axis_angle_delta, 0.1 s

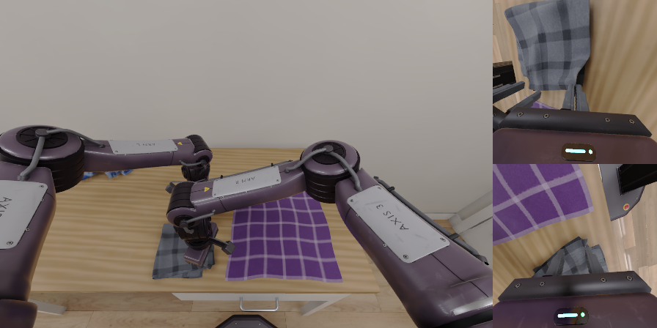R 345 123 862, 0 0 -100, -96 30 0, 39. L 463 156 865, -31 0 -95, 95 1 -31, 3. Base. Head 0 45. Camera 138 2 1478, 70 0 -71, 0 -100 0

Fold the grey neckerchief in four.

right position: -0.1 0.0 0.0; rotation: -0.01 0.01 -1.00 8.7
left position: 0.0 0.0 0.0; gripper: 0.4
base: 0.0 0.0 0.0
head: 0.1 0.0
